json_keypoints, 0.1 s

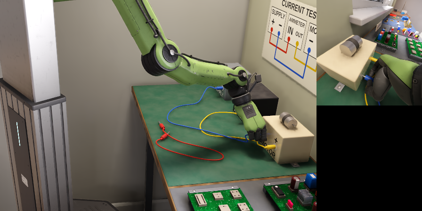R 431 -520 36, 39 1 -92, -43 -88 -20, 2, tips 16 34 106, 18 57 108, 7 45 64, -10 43 57. Base. Camera -579 -1092 670, 62 66 -43, 74 -67 4
{"arm": {"points": [383.4, -520.9, 146.0, 435.3, -510.1, 37.8, 426.0, -529.2, 33.6], "thumb": [15.7, 34.1, 106.0], "index": [18.4, 56.7, 108.3], "middle": [6.7, 44.9, 64.2], "ring": [-9.8, 42.6, 57.0]}, "base": [0.0, 0.0, 0.000]}

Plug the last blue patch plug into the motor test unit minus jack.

{"arm": {"points": [392.2, -526.3, 146.6, 444.3, -515.9, 38.6, 435.8, -533.5, 34.6], "thumb": [21.5, 52.7, 95.4], "index": [22.5, 38.3, 95.8], "middle": [6.7, 44.9, 63.8], "ring": [-9.8, 42.6, 56.5]}, "base": [0.1, 0.0, 0.000]}
